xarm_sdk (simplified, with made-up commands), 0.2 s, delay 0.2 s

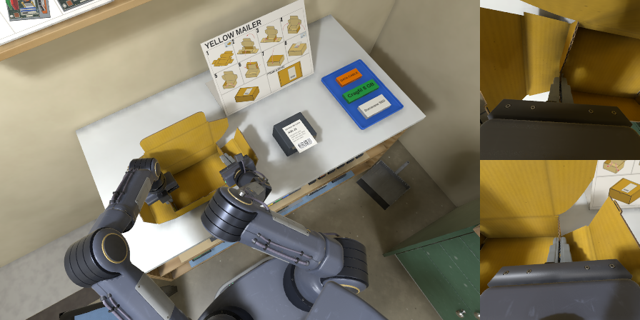R 551 -130 60, 87 4 -48, 5 -100 0, 2. L 522 114 55, -11 -1 -99, 5 -100 0, 2. Base. Camera 119 29 1078, 36 -18 -92, -52 -86 -3
right.set_servo_cartesian([551.4, -130.4, 60.3, -180.0, -61.0, 2.9])
right.set_gripper_position(16)
left.set_servo_cartesian([521.9, 113.8, 54.9, 179.9, 6.2, 2.7])
left.set_gripper_position(18)
base.move(0.0, 0.0, 0.0)

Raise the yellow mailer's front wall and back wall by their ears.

right.set_servo_cartesian([549.9, -127.9, 50.0, -180.5, -59.2, 3.9])
right.set_gripper_position(0)
left.set_servo_cartesian([521.8, 112.2, 49.2, 180.1, 5.8, 3.0])
left.set_gripper_position(311)
